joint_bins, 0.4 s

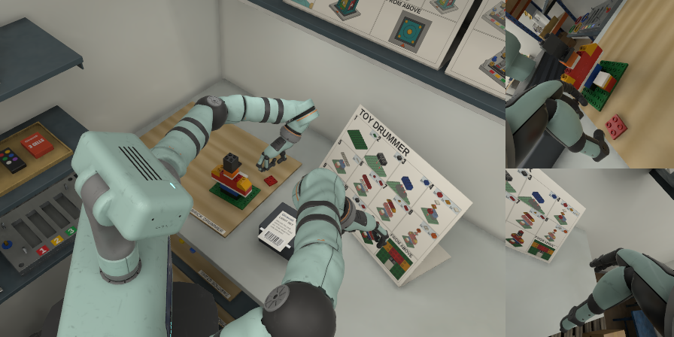R joints 135 27 -101 92 -108 79 -110, 461 86 326, 0 0 -100, 100 0 0, 81, tips 13 -10 103, 18 89 104, 3 90 105. L joints 48 78 -58 59 -124 139 -32, 356 546 73, -1 -1 -100, 86 51 -1, 29, tips 13 -11 92, 13 -68 92, 5 -36 63. Torso joints 299. Base. Camera 194 -455 1140, 7 68 -73, 100 -9 1

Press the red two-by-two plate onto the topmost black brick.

128 128 128 128 128 128 128 255 128 128 128 128 128 128 128 128 128 120 110 129 109 130 110 131 92 128 131 128 128 125 128 128 127 129 128 128 128 128
